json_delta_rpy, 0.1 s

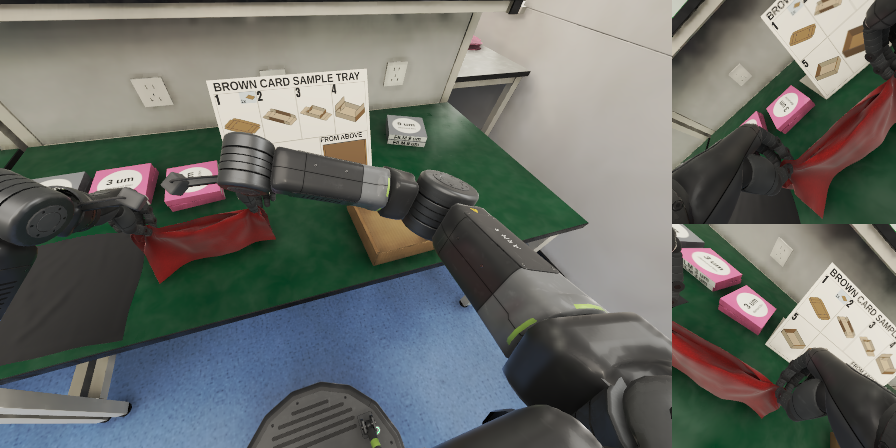R 548 20 119, 1 0 -100, 100 2 1, 0, tips 17 47 121, 21 60 125, 4 57 124, -12 55 122, -27 57 109. L 541 235 119, 3 0 -100, -100 7 -3, 0, tips 18 -46 122, 24 -58 126, 4 -53 124, -13 -50 122, -28 -52 110. Base. Head -17 43. Camera 148 -23 536, 58 -22 -78, -29 -95 5

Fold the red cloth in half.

{"right": {"position": {"x": 1.9, "y": -0.1, "z": 3.6}}, "left": {"position": {"x": 1.8, "y": -0.1, "z": 3.6}}}
